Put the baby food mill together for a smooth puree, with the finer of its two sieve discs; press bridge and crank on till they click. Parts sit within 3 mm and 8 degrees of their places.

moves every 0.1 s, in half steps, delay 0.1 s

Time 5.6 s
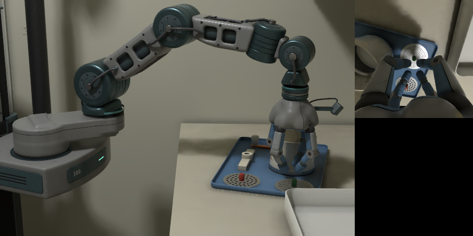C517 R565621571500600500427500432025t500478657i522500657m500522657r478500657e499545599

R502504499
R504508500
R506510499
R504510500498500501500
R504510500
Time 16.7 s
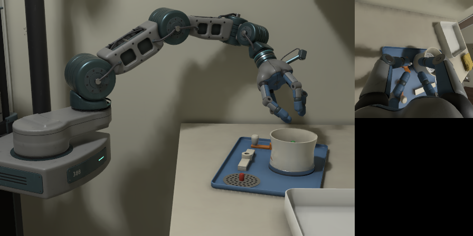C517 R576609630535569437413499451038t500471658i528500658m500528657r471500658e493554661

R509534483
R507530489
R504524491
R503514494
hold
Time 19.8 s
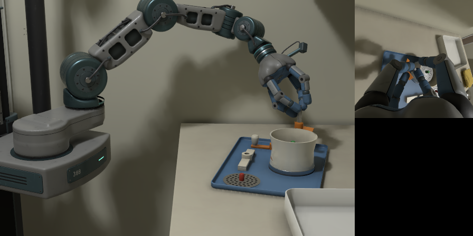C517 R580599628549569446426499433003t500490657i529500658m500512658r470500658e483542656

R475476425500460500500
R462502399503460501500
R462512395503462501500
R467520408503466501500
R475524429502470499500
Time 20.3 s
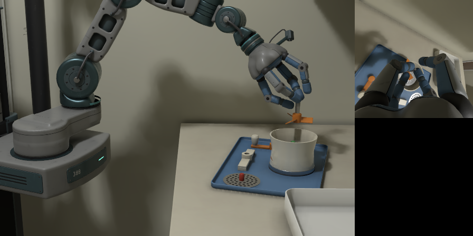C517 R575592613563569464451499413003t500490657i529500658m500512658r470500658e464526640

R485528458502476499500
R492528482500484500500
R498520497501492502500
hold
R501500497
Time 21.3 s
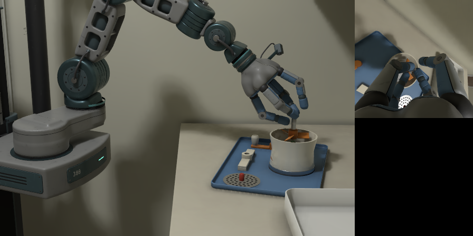C517 R570599601569569480472500404003t500490657i529500658m500512658r470500658e462523631

R502508499
R499510498
R499512498
R500512500
R500512500
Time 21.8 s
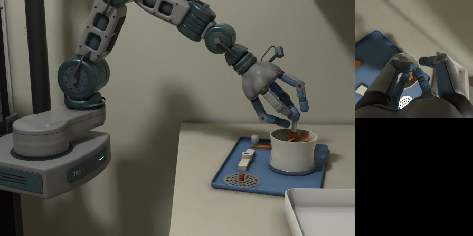C517 R571601601569569480472500404003t500490657i529500658m500512658r470500658e463524631

R500510500
R500510500
R500510500
R498512501
R498510501
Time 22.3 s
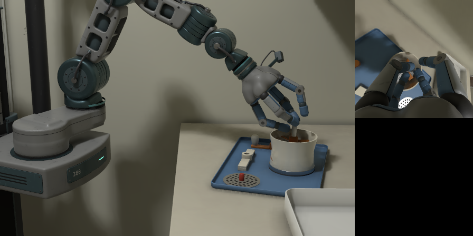C517 R571604601569569480472500404003t500490657i529500658m500512658r470500658e464525631

hold
hold
hold
Rt500501500m500499500
Rt500500499m500499500
Rt500498500i502500500m500502500r498500500
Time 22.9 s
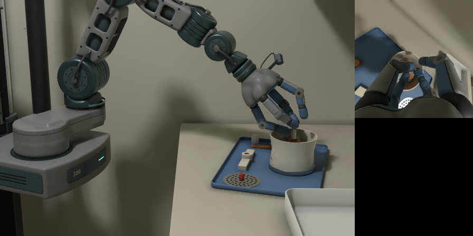C517 R571605601569569480472500404004t500489658i529500658m500513659r470500658e464525631

Rt500496499i505500500m500503499r495500500
Rt500483500i511500500m500516499r489500500
Rt500482500i508500500m500517499r492500500
Rt500487500i502500500m500513499r498500500
Ri496500500r504500500
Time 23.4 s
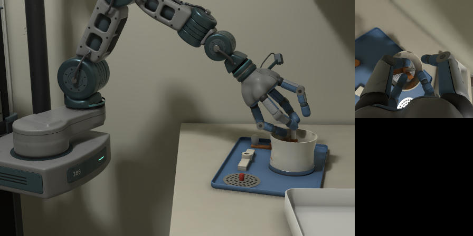C517 R571605601569569480472500404035t500473657i538500658m500527658r462500658e464525631

R497498499501502502500i492500500r508500500
R494494501505508504500i493500500r507500500
R488488503508514509500
R481488507514518515500
R476490507516522519500
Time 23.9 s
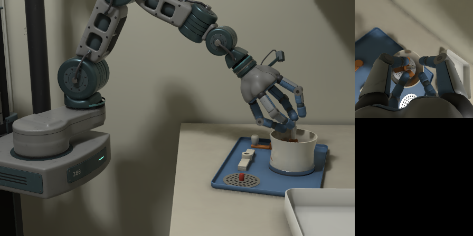C517 R569603601564573478465502406040t500470657i530500658m500530657r470500658e464524631

R470494508517524520500
R467500510517526520500
R464506514517526520500
R461512516519526521500
R459518517519526521500
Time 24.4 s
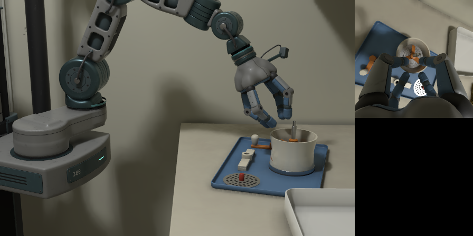C517 R560604604545587478444508417041t500470657i530500658m500530657r470500658e464524633

R458522515518526522500
R459524517518524522500
R460524514518526522500
R461522513519526521500
R464520514519526521500e515512494
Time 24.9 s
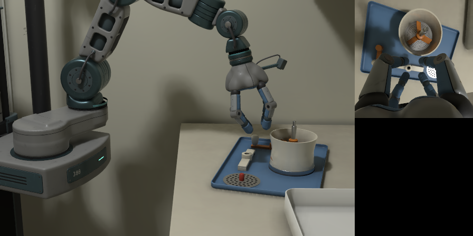C517 R548610608523596485425507435041t500470657i530500658m500530657r470500658e466524632

R466520513517524520500
R469518511516522519500
R476516507515520517500
R481512504512516514500
R487508505510512510500
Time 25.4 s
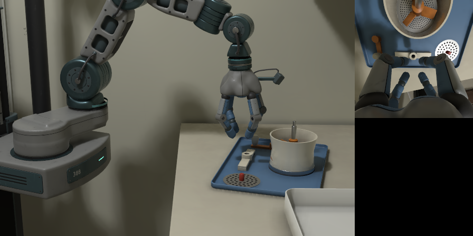C517 R540614612504600496412502452041t500470657i530500658m500530657r470500658e470527630

R490504503506508506500
hold
hold
hold
hold
R515512494t500498500i502500500m500502500r498500500
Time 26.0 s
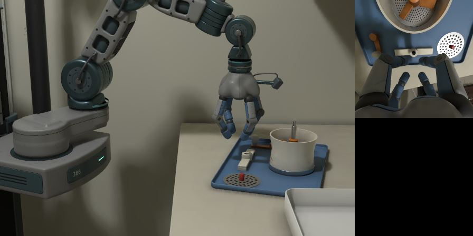C517 R538615612500600500410500456041t500470657i530500658m500530657r470500658e471527628

R529524490
R532534488
R525534492
R511534496
R504536500
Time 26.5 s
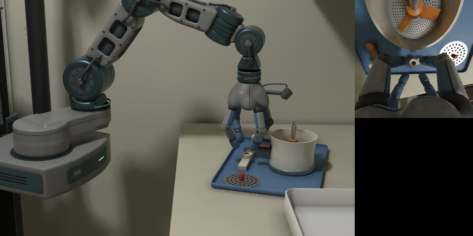C517 R544622610500600500410500456044t500468657i532500658m500532657r468500658e478531626

R500534500
R500530500
R500518500
hold
hold
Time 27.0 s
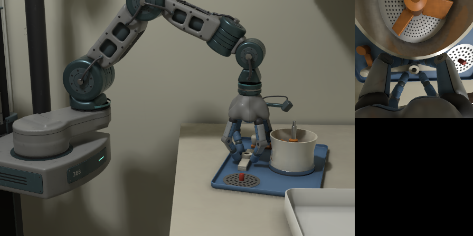C517 R544629610500600500410500456044t500468657i532500658m500532657r468500658e481533625

hold
R499500498501500502500t500504500i495500500m500496500r506500500
hold
Rt500504500i495500500m500496500
Rt500504500i495500500m500496500r506500500
Rt500504500i495500500m500496500r506500500
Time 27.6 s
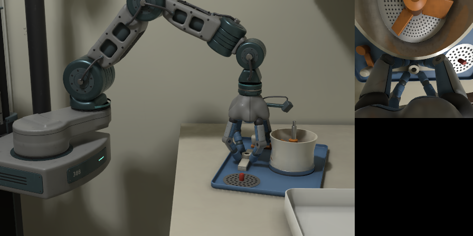C517 R544629610500600500410500456036t500473657i527500658m500528657r474500658e481533625

R500500500t500504500i495500500m500496500r506500500
Rt500504500i494500499m500496500r506500499
Rt500504500i494500499m500496500r507500499
Rt500504500i494500499m500496500r507500499
Rt500505500i499500499m500496500r507500499
Rt500501500i499500499m500501500r508500499
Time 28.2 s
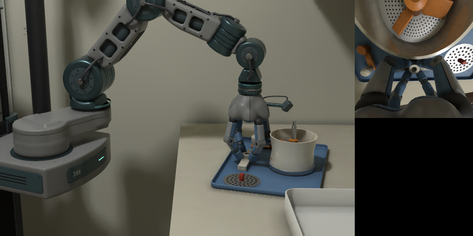C517 R544629610500600500410500456024t500479658i522500658m500522658r479500659e481533625

Rt500499500r509500499
Rm500500499r510500498
Rr511500498
Rt500506497i491500496m500493497r512500494
Rt500515493i479500489m500481491r523500486
Rt500522488i468500481m500471483r534500477
Rt500524487i466500479m500470481r537500474
R502492496r537500475
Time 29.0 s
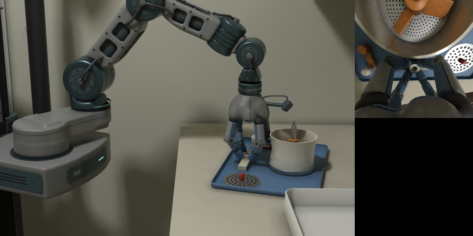C517 R544629611500600500410500456023t500478658i523500658m500520656r481500660e481533625

R507472496
R513448495t500521489i470500483m500474485r534500478
R515426494t500517491i476500487m500480489r529500483
R523410491500498500500
R531402489t500519490i473500485m500476487r532500480
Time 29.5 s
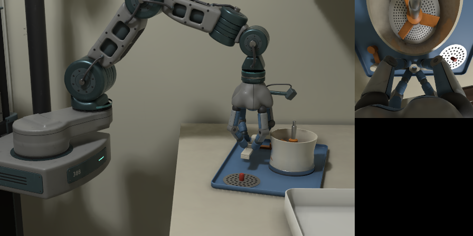C517 R546619610500600500410500456022t500478658i522500657m500519656r481500660e480531625

R546410483t500521489i470500483m500474485r535500478
R562426475t500523487i467500480m500471482r537500475
R575452470
R580480470e577552462
R570500473e570560469
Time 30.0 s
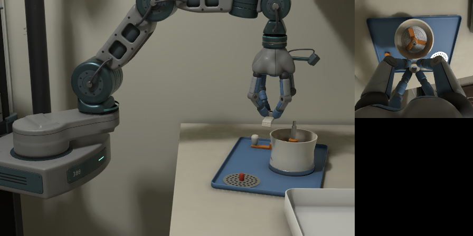C517 R560598605500600500410500456022t500478658i522500658m500519656r481500660e489533618

R552508482e553548476
R531508486
R515504494
hold
hold
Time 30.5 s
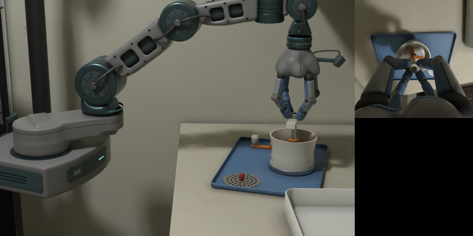C517 R571598600499600500410500456022t500478658i522500658m500519656r481500660e501544613

hold
hold
R498500501
R497502502500498500500
R497506502
R498508501
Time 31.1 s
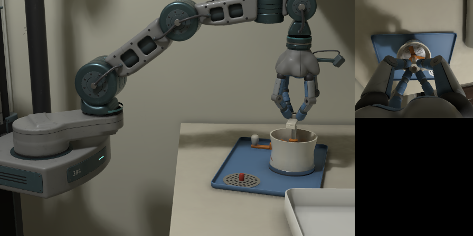C517 R571599601500600500411500455022t500478658i522500658m500519656r481500660e501543613

R499510498
R500510500
R500510500
R500512500
R500512500e510526522
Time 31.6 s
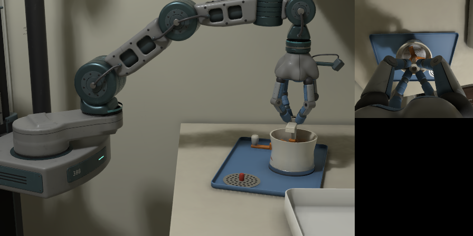C517 R571601601500600500411500455022t500478658i522500658m500519656r481500660e501543614

R500510500e510532522
R500512504
R499514498
R498512497
R499512503
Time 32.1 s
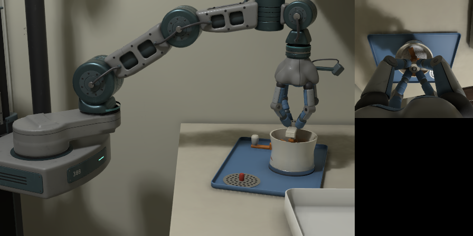C517 R571604601500600500411500455022t500478658i522500658m500519656r482500660e502548617

R498510501
R499510498
R500510500
R500514500
R499514498
